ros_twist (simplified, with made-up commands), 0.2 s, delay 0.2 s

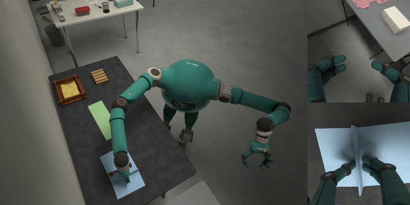R 680 -229 18, 1 0 -100, -72 -70 -1, 13, tips 0 -15 145, 12 15 147, -12 15 146. L 498 422 189, 57 12 -82, 20 -98 0, 56, tips 0 37 134, 12 -36 136, -12 -36 136. Base. Camera 987 -22 1136, -61 -13 -78, -27 96 4

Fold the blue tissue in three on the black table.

right_twist: {linear: {x: 0.000, y: 0.000, z: 0.005}, angular: {x: -0.04, y: 0.02, z: -0.04}}
right_gripper: {position: 0.002}
right_thumb: {thumb_x: 0.000, thumb_y: 0.002, thumb_z: 0.009}
right_index: {index_x: 0.000, index_y: -0.008, index_z: 0.007}
right_middle: {middle_x: 0.000, middle_y: -0.008, middle_z: 0.007}
left_twist: {linear: {x: 0.000, y: 0.000, z: 0.000}, angular: {x: 0.00, y: 0.00, z: 0.00}}
left_gripper: {position: 0.056}
left_thumb: {thumb_x: 0.000, thumb_y: 0.000, thumb_z: 0.000}
left_index: {index_x: 0.000, index_y: 0.000, index_z: 0.000}
left_middle: {middle_x: 0.000, middle_y: 0.000, middle_z: 0.000}
cmd_vel: {linear: {x: 0.000, y: 0.000}, angular: {z: 0.00}}
